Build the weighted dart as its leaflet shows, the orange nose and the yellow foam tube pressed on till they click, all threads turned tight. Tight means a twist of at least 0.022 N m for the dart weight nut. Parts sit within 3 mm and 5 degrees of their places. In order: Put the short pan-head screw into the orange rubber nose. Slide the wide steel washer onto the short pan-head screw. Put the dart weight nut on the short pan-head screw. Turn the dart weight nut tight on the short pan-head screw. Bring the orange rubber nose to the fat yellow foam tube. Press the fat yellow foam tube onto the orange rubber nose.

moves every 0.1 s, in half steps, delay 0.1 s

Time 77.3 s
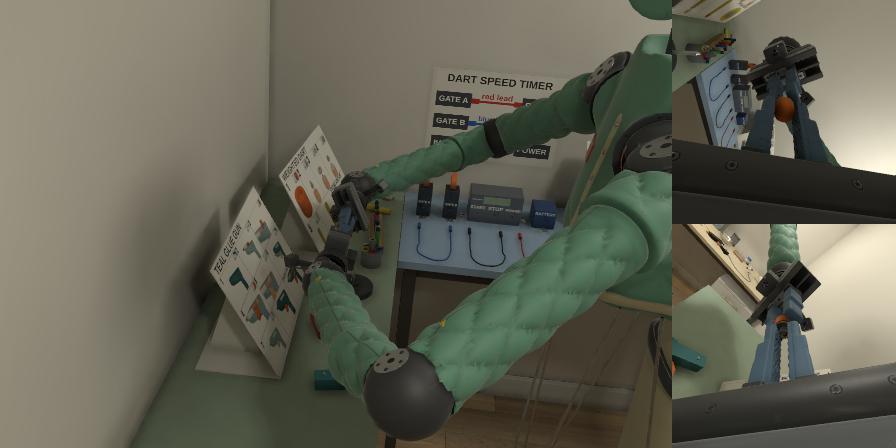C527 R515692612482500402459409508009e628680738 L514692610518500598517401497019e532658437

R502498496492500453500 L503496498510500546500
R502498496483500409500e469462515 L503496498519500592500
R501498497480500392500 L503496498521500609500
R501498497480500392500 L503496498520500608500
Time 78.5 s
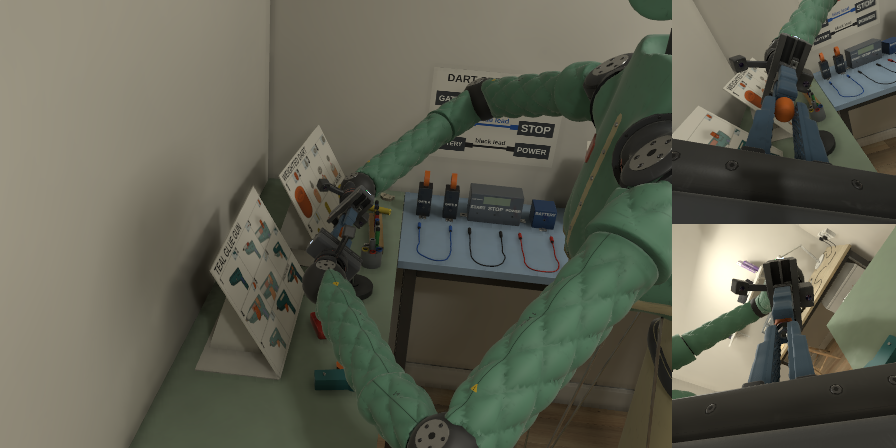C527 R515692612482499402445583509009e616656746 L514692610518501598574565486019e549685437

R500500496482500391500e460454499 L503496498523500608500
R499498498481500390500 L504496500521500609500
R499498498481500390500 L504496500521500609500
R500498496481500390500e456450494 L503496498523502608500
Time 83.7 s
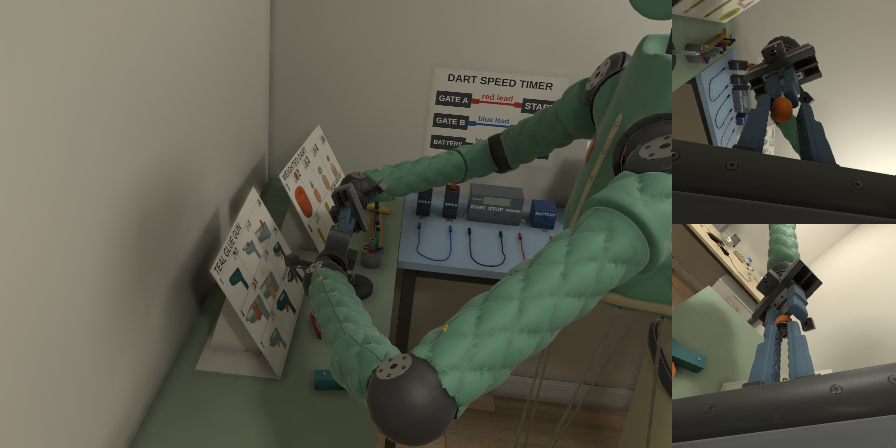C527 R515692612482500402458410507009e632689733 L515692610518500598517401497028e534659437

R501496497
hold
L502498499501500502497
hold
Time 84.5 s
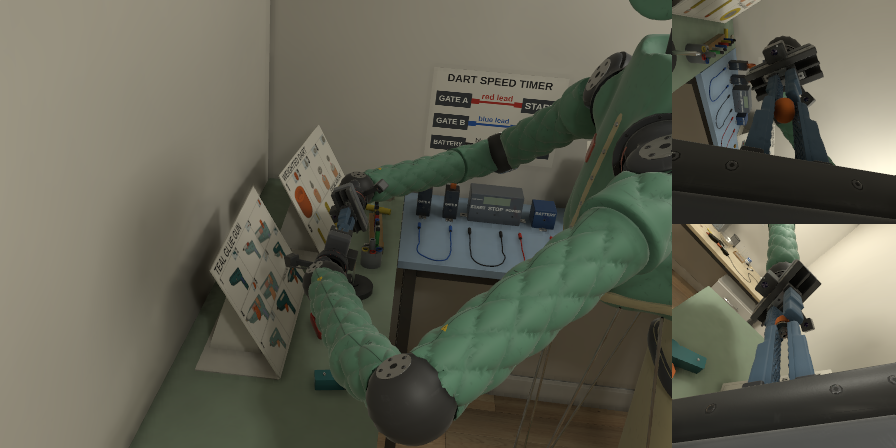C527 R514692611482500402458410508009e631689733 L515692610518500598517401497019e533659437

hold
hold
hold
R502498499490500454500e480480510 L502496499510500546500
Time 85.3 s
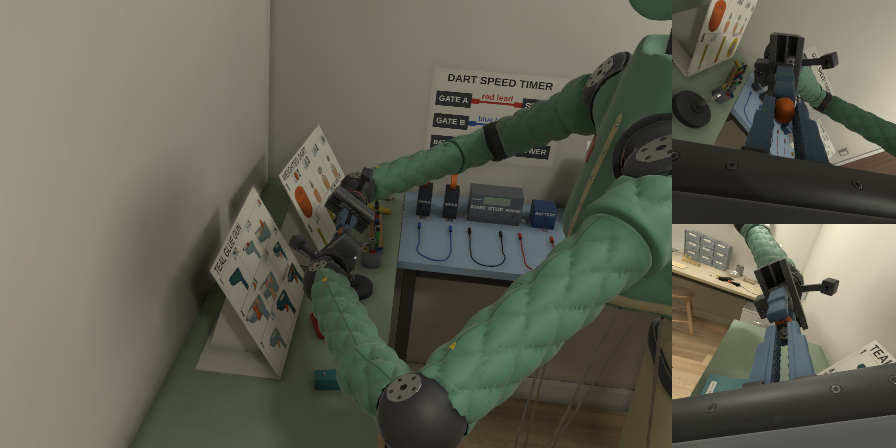C527 R514692611482499402413453516009e628682737 L515692610518501598572432487019e537666436

R502500499481500390500e467450518 L503496498523500608500
R502498499481500390500 L503494498521500609500
R502498499482500391500 L503494498521500609500
R501500497482500391500e464450513 L503496498523500608500
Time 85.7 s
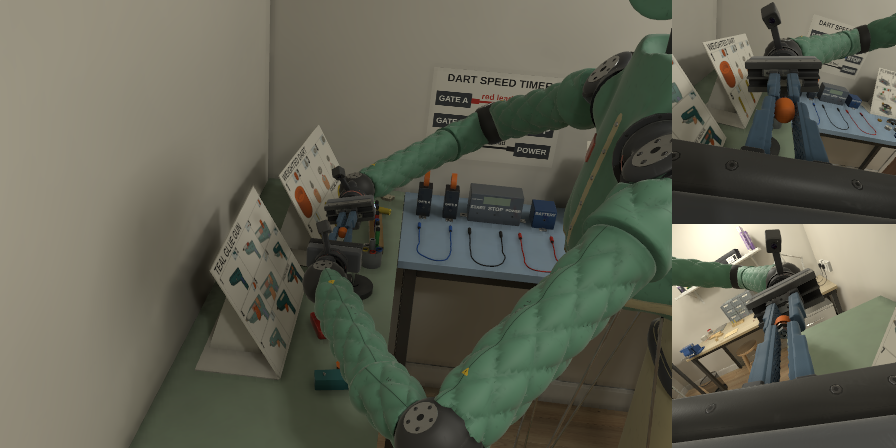C527 R515692611482499402407534516009e623671742 L514692610518501598598509482019e544677436

R499500498481500390500 L503496498523502608500
R499498498482500391500 L503494498522500607500
R499498498482502391500 L503496498522500607500
R501498497482502391500e462448507 L506496499523500608500
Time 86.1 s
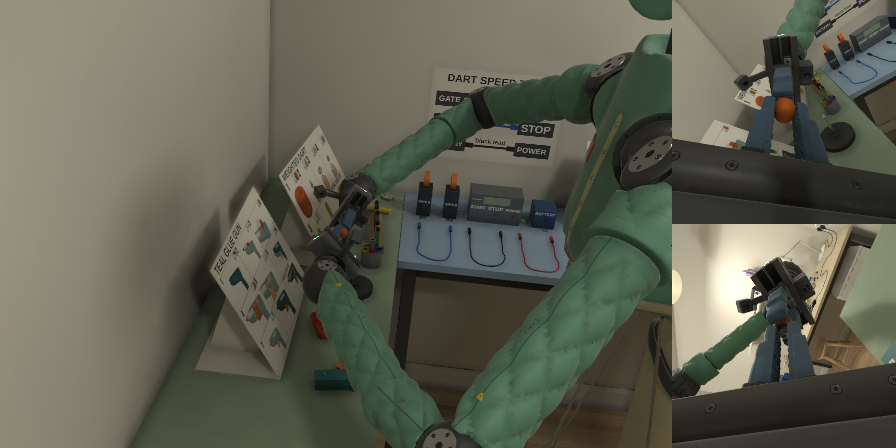C527 R515692611482499402463593505009e618661745 L514692610518501598559580489019e552689438

R502498499482500391500 L506496499523500608500
R499498498481500390500 L505496497521500609500
R499498498481500390500 L503496498521502609500
R499498498482500391500 L503496498523502608500
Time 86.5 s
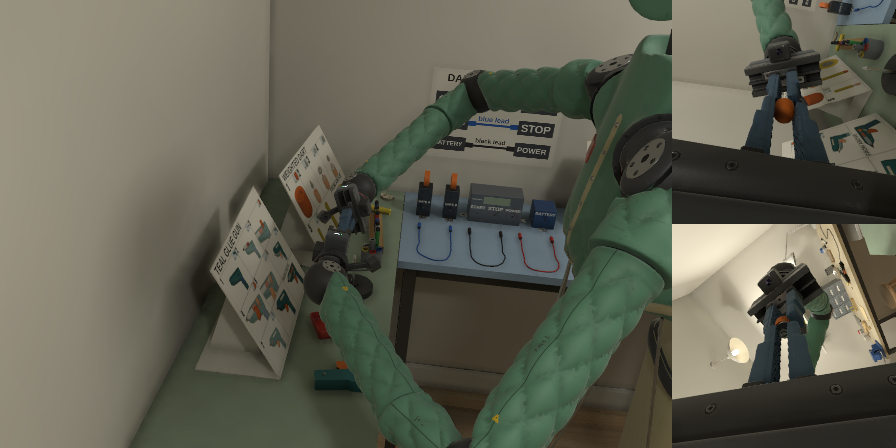C527 R515692611481499402543590491009e612650747 L514692610518501598481598502019e561701443

R499498498482500391500e457448496 L503496498522500607500
R501498497481500390500 L503496498523500608500
R501496497479500391500 L503496498521502609500
R501498497479500391500e456452490 L503496498522502611500
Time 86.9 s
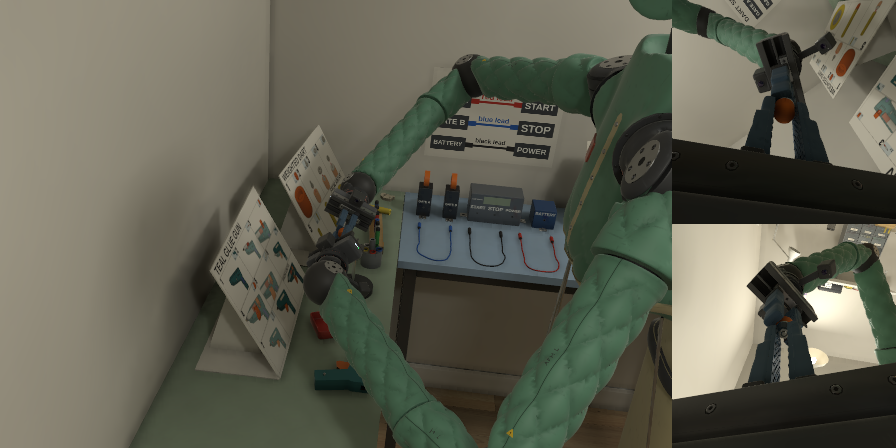C527 R515692611481500402594528482009e606640747 L514692610518501598416552515019e570711449

R501496497480500392500 L503496498523502608500
R501498497481498390500 L503496498523500608500
R500498496479498391500 L503496498523500608500
R500498496481500394500e452452480 L502496496522500607500
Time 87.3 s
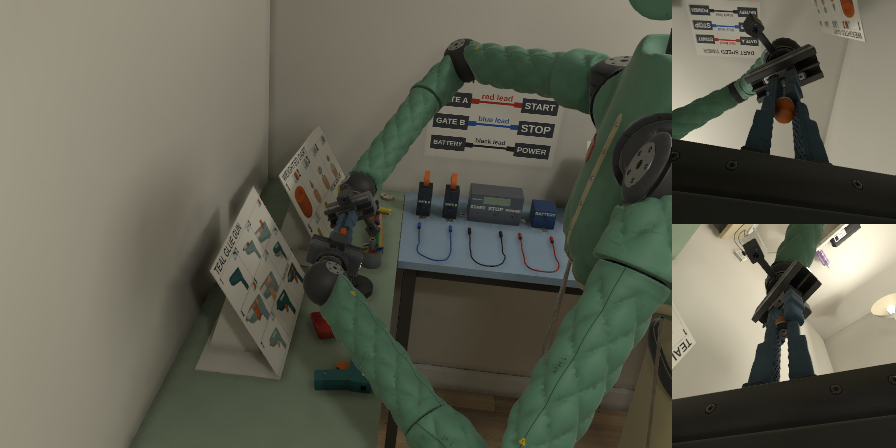C527 R515692611482500402584448485009e599629746 L515692610518500598405472517019e578720456

R501498497482500391500 L503496498520500608500
R501496497483500400500 L503496498520500601500
R501498497486500417500e475482487 L503496498518502585509
R501498497491500451500 L503496498510502550500
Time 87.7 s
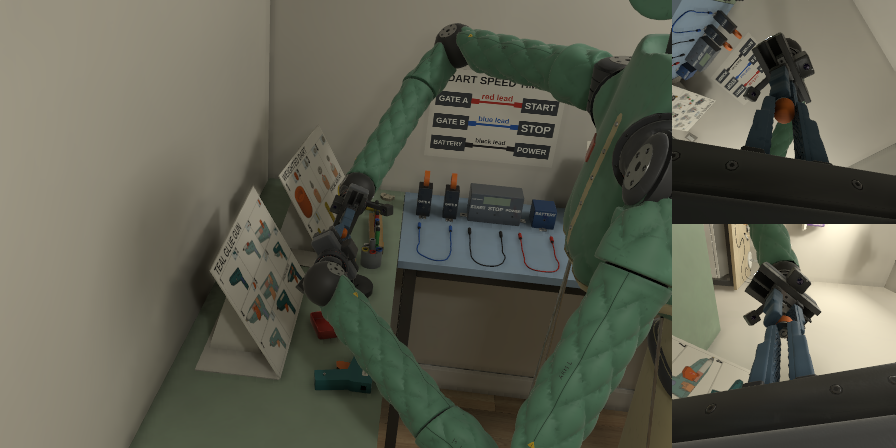C527 R514692611482500402523403496009e592619743 L515692610518500598452413509019e584726463

R501498497496500482500
L503496498501500502500
R502496496503500508500 L502498496500500493500
R504496495510500546500 L502498496490500454500
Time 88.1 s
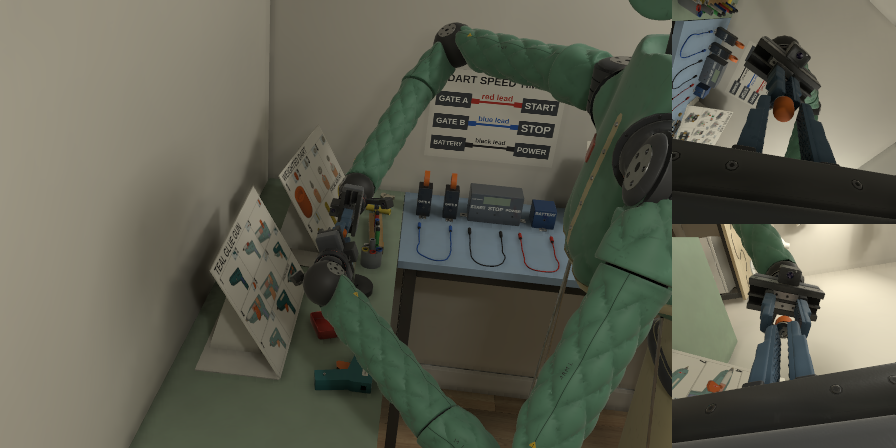C527 R514692611482500402509400498009e591618743 L515692610518500598466406506028e586728465

R504496495516500587500 L503496498484500413500
R503498498521500605500 L502496499481500397500
R502498499521500609500e526552507 L502498499480500392500
R502498499520500608500 L501496497480500392500
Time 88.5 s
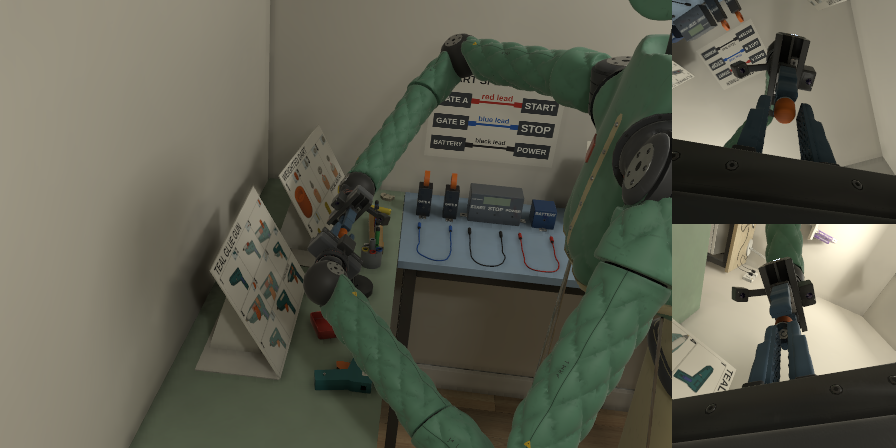C527 R514692611482501402566426487009e596626745 L515692610518500598417446515028e582724461

R501498497520500608500 L502496496479500391500
R501496497519500606500e522552501 L502498496480500392500
R502496496520500608500 L500498496480500392500
R503498498519502610500e522550498 L501498497479500391500
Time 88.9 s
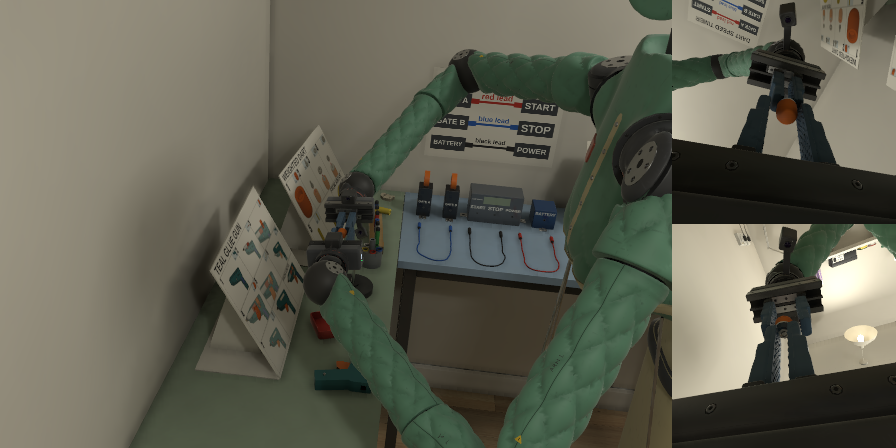C527 R514692611482501402598500482009e603636747 L515692610518500598405526518028e575718454

R502498499518502609500 L502496496479500391500
R502496499521500609500 L503496498479500391500
R503498498521500609500 L502498496480500392500
R502496496521500609500 L501496497479500391500
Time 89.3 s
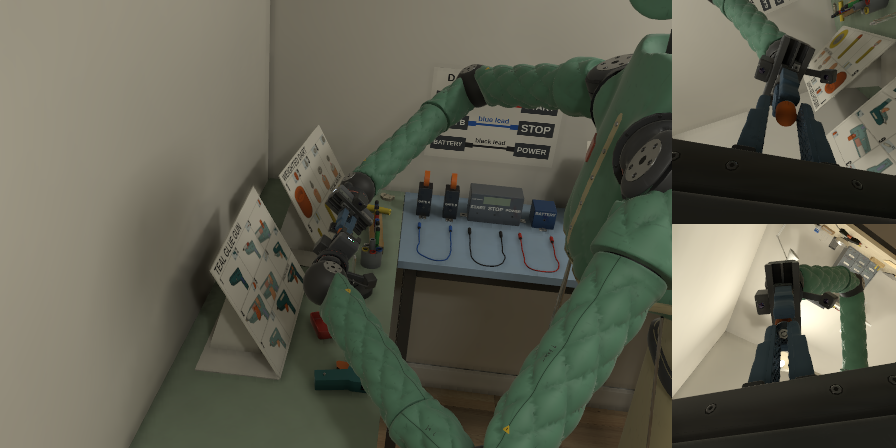C527 R514692611482501402566574488009e609646747 L515692610518500598455589508028e567709447

R502498496520502608500e517552489 L501498497479500391500
R502496496520502608500 L502496496480500392500
R502496496520500608500 L503496498480500392500
R502496499521500609500 L501496497479500391500
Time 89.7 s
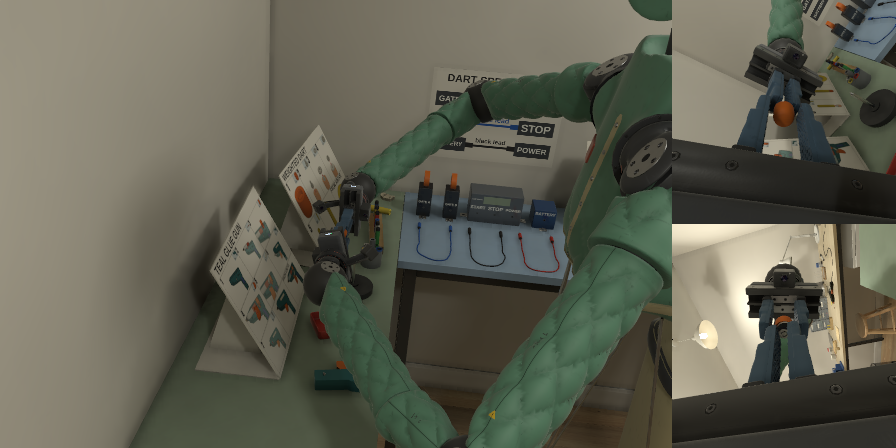C527 R514692611481500402491600502009e616657746 L515692610518500598535594494028e559699442

R502498499518500609500e516554481 L503498498478500393500
R503498498518500609500 L502498496478502393500
R502498496521500609500 L501496497480502392500
R502498496522500611500 L501496497479500391500
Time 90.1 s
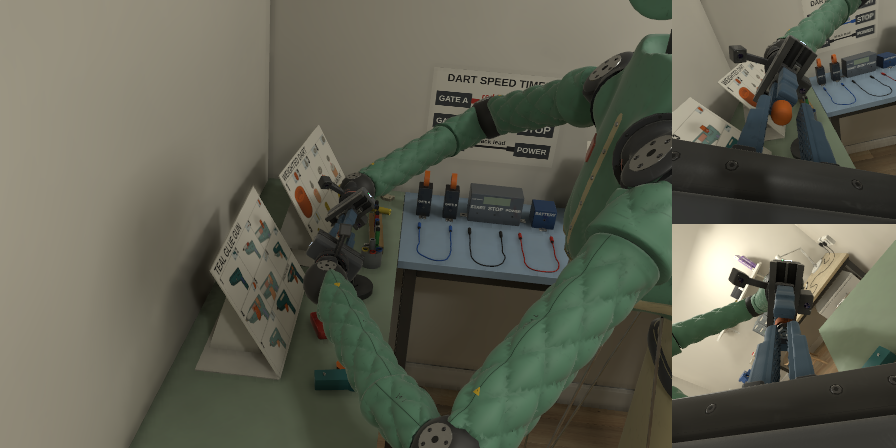C527 R514692611482499402421560514009e621667743 L515692610518500598592536483028e550686438

R502496496520500608500e513552475 L503498498478500393500
R502498499519500606500 L503498498480500392500
R501498497519500606500 L502496496481500394500
R502498496520500608500e514558465 L501496497480500392500
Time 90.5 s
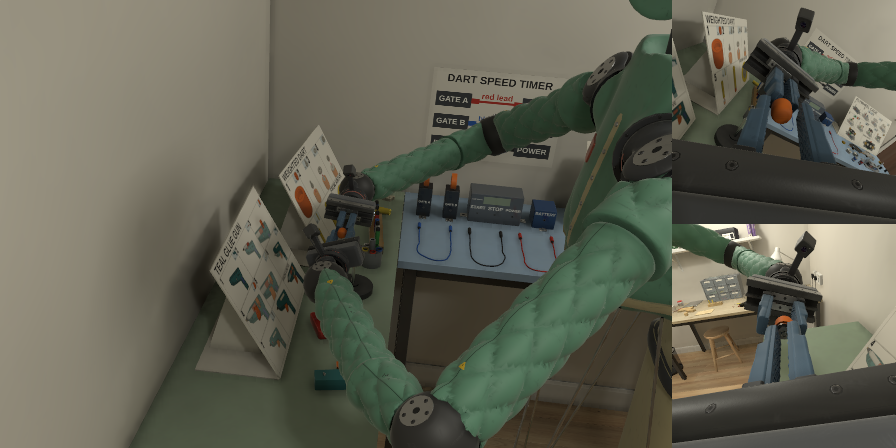C527 R514692611482500402403481518009e626678739 L515692610518500598588455484028e543675436

R503496498520500608500 L502496499479502395500
R503496498517500600500 L503498498481502401500
R502498496516500587500e506546468 L501498497484500413500
R501498497511502552500 L501498497490500450500
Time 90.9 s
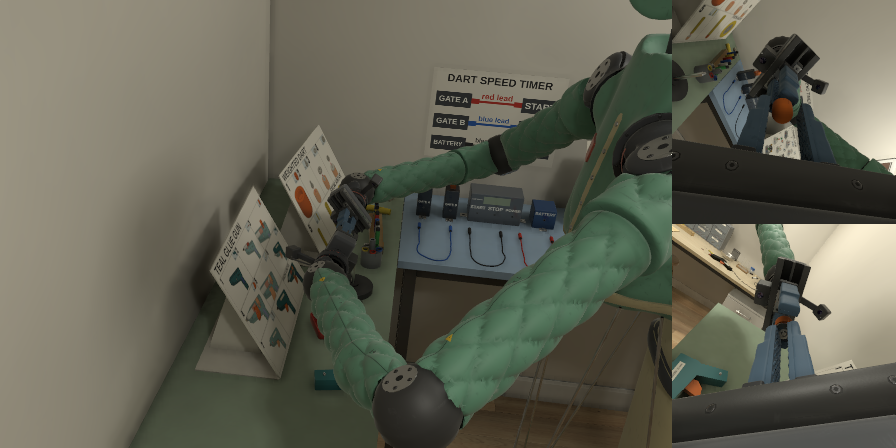C527 R514692611483499402445417510009e632690732 L515692610518500598531405494028e536663436

R501496497504500518500 L503498498497500483500
hold
R503496498500500500500 L503496498500500500497
L502496499
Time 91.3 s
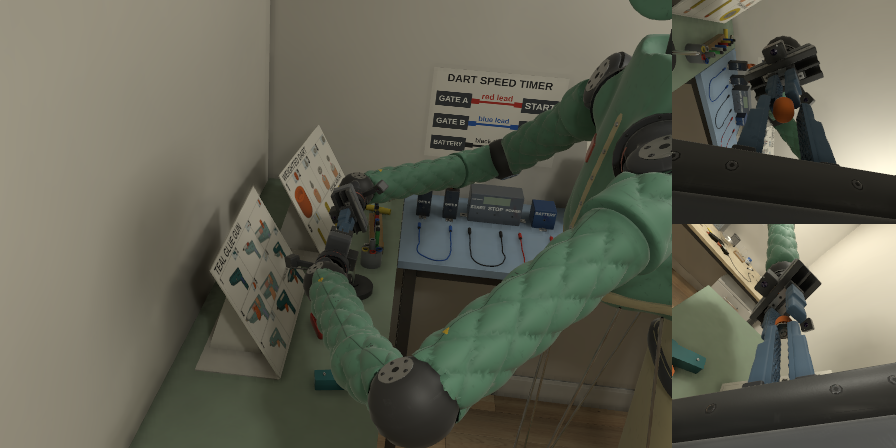C527 R514692611482500402458409507009e632693730 L515692610518500598517401497028e534660437

hold
L502498499501500502497
hold
L503496498500500500497
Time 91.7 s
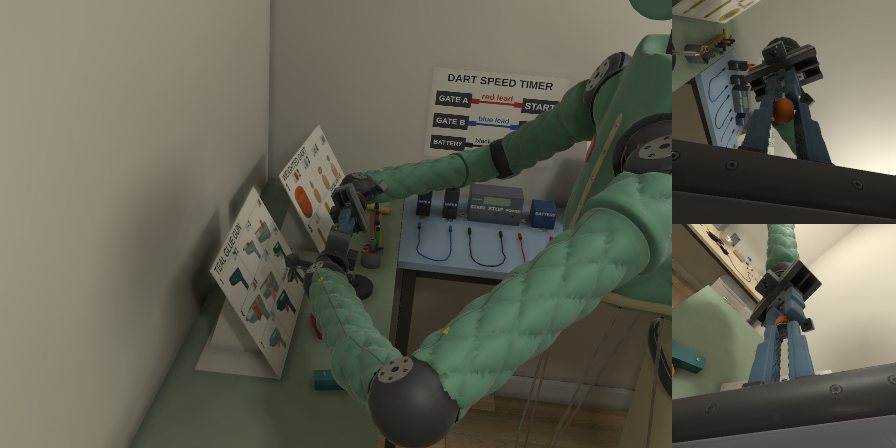C527 R514692611482500402458409508009e633693730 L515692610518500598517401497022e534660437

L503496498
L503496498500500500497
hold
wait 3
R501500497493500455500 L502496499510502546500
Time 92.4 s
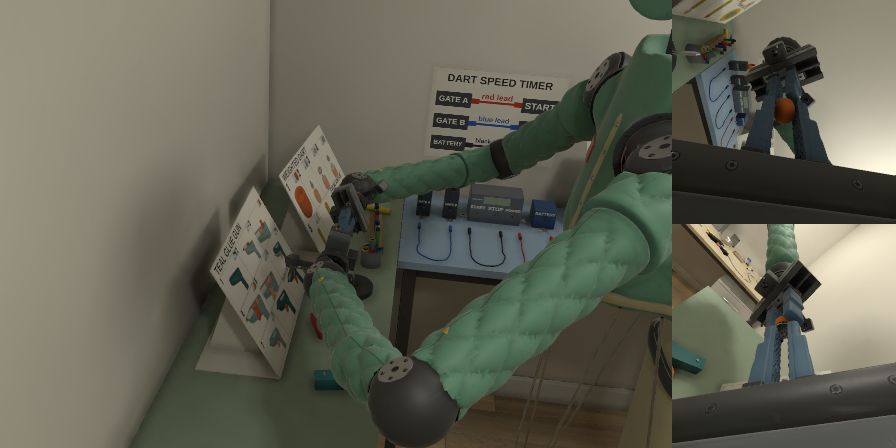C527 R514692611482500402458409508009e633693730 L515692610518500598517401497019e534660437

R501498497483500409500e470460523 L502496499518502593500
R502498499480500392500 L503496498521500609500
R502498499481500390500 L503496498523500608500
R501498497482500391500e465448524 L503496498522500607500
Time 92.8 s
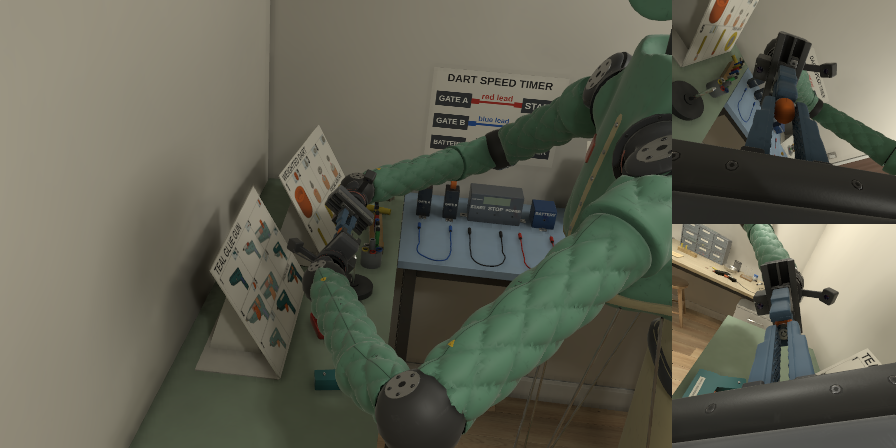C527 R514692611482499402418445515009e629686735 L515692610518501598565425488019e538667436

R502498499481500390500 L503496498523500608500
R502500499482500391500 L503496498522500607500
R501500497482500391500e464448518 L503496498523500608500e537566514
R501498497481502390500 L503494498522500611500
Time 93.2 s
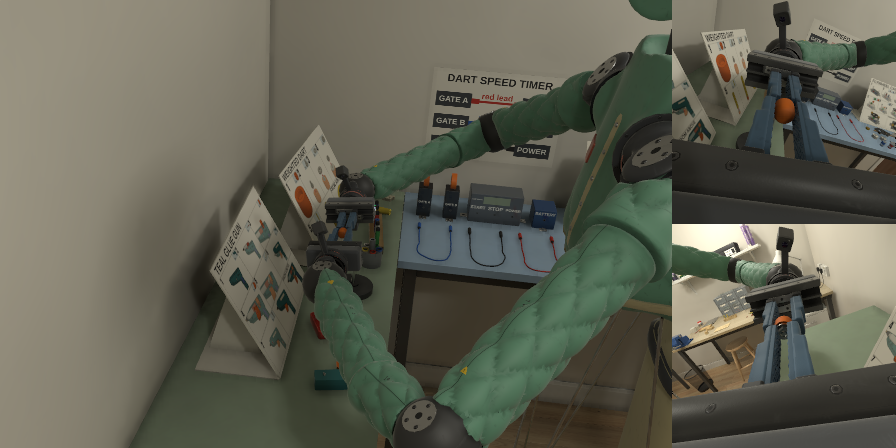C527 R515692611482499402404524517009e625675740 L514692610518501598598498482019e544678436

R500500500482502391500 L504496500522500607500
R500498500481500390500 L504496500523500608500
R499500498481500390500e461448510 L503496498523500608500
R499498498481500387500 L503496498521500609500
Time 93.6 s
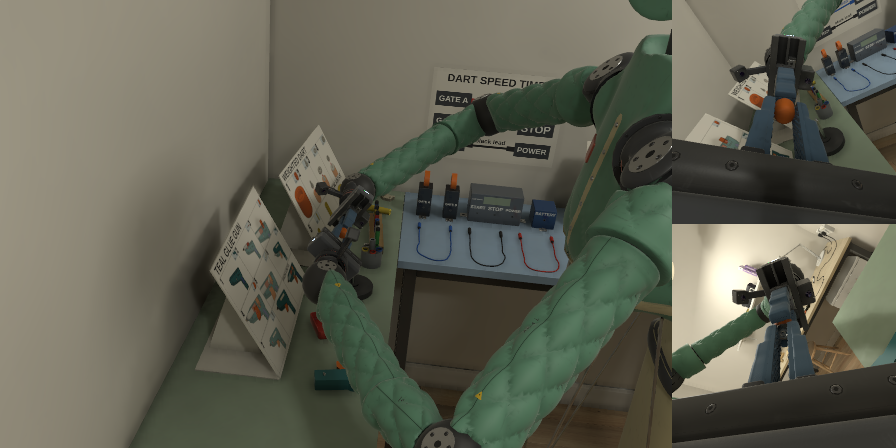C527 R515692611482499402452588508009e619665744 L514692610518501598568573487019e553690439

R499498498482500388500 L503496498523500608500
R499498498482500391500 L505496497523500608500
R501498497481500390500e462452503 L505496497523500608500
R502498499481500390500 L503496498521500609500
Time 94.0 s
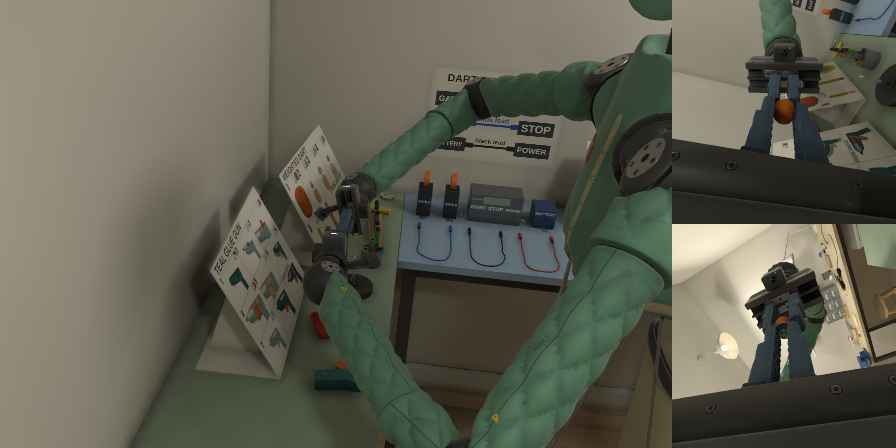C527 R514692611482499402532594493009e613654746 L514692610518501598492600501020e562702443

R502498499482500391500 L503496498520500608500
R501498497481500390500e457448496 L503496498521502609500
R500498496481500390500 L503498498523502608500
R501498497482500391500 L503496498522500607500
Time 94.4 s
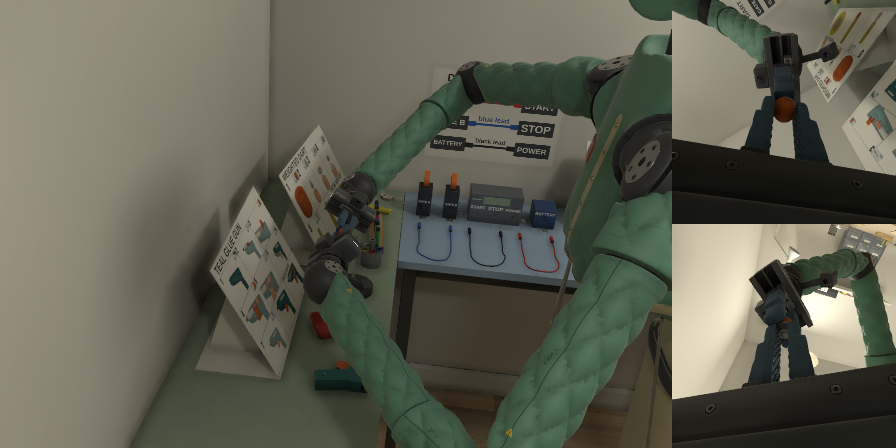C527 R515692611482500402591538483009e607643747 L515692610518501598422560514020e570712449

R501498497481500390500 L504496500524500610500
R501496497479500391500e455450488 L504496500522502611500
R501496497478500389500 L504498500521502609500
R498498497480500388500 L504496500522500611500
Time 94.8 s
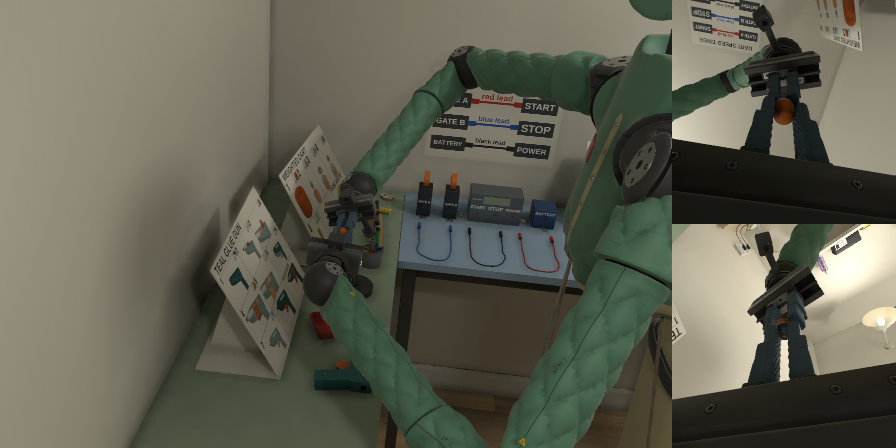C527 R515692611482500402589458483009e601632746 L514692610518500598403483518020e578721457

R500498496482500391500 L504498500521500609500
R500496496483500400500e455450481 L504496500520500601500
R501496494484500413500 L504496500516502587500
R501496494490500450500 L504496500510502550500
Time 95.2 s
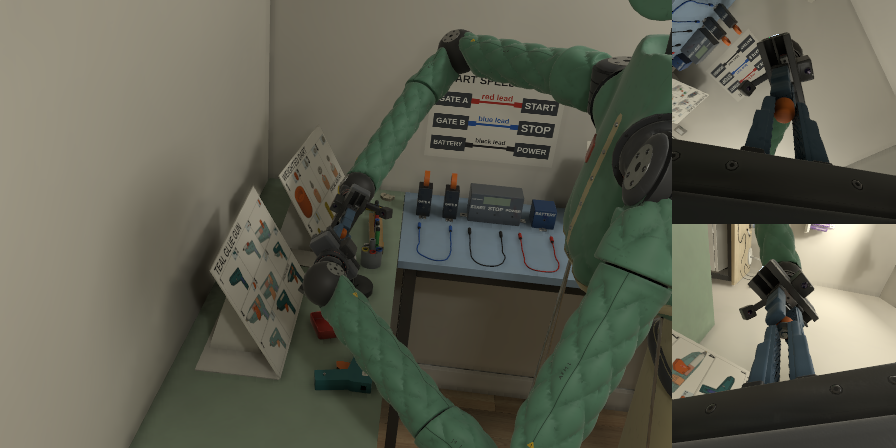C527 R514692611482501402531405494009e593621744 L514692610518500598446416510019e585727463

R501496494496500479500
L503498501501500502500
hold
L503496498500500500490
